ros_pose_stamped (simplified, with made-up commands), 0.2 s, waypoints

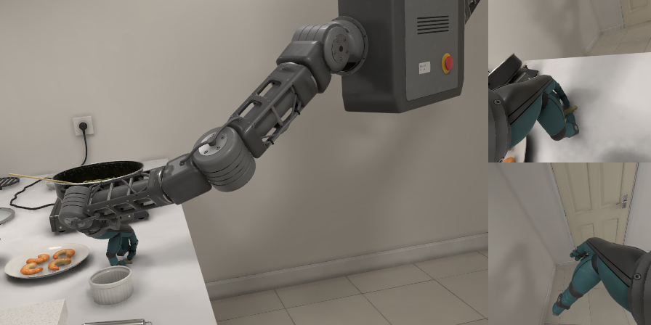R 357 -515 424, 56 -47 -68, -69 -72 -7, 96, tips 15 -12 123, 21 106 124, 4 106 125, -13 107 122. L 411 584 -4, 4 -6 -100, -47 88 -7, 10, tips 18 -29 106, 18 -65 108, 7 -43 74, -10 -40 66. Base. Camera -650 1116 490, 73 -65 -23, -68 -73 -9
right_pose: {position: {x: 0.3565, y: -0.5155, z: 0.4245}, orientation: {x: 0.846, y: -0.354, z: 0.379, w: 0.119}}
right_gripper: {position: 0.0960}
right_thumb: {thumb_x: 0.0149, thumb_y: -0.0120, thumb_z: 0.1231}
right_index: {index_x: 0.0211, index_y: 0.1056, index_z: 0.1242}
right_middle: {middle_x: 0.0039, middle_y: 0.1063, middle_z: 0.1253}
right_ring: {ring_x: -0.0126, ring_y: 0.1067, ring_z: 0.1216}
left_pose: {position: {x: 0.4109, y: 0.5837, z: -0.0040}, orientation: {x: -0.245, y: 0.969, z: -0.032, w: 0.013}}
left_gripper: {position: 0.0100}
left_thumb: {thumb_x: 0.0178, thumb_y: -0.0292, thumb_z: 0.1057}
left_index: {index_x: 0.0178, index_y: -0.0652, index_z: 0.1082}
left_middle: {middle_x: 0.0067, middle_y: -0.0432, middle_z: 0.0738}
left_ring: {ring_x: -0.0100, ring_y: -0.0400, ring_z: 0.0655}
base: {forward: 0.0000, left: 0.0000, turn_left: 0.000}

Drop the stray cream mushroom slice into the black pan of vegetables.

right_pose: {position: {x: 0.3566, y: -0.5158, z: 0.4247}, orientation: {x: 0.846, y: -0.354, z: 0.379, w: 0.119}}
left_pose: {position: {x: 0.4110, y: 0.5825, z: -0.0056}, orientation: {x: -0.244, y: 0.969, z: -0.033, w: 0.013}}
left_gripper: {position: 0.0055}
left_thumb: {thumb_x: 0.0169, thumb_y: -0.0332, thumb_z: 0.1067}
left_index: {index_x: 0.0178, index_y: -0.0593, index_z: 0.1082}
left_middle: {middle_x: 0.0067, middle_y: -0.0432, middle_z: 0.0734}
left_ring: {ring_x: -0.0100, ring_y: -0.0400, ring_z: 0.0656}
base: {forward: 0.0001, left: -0.0001, turn_left: 0.000}
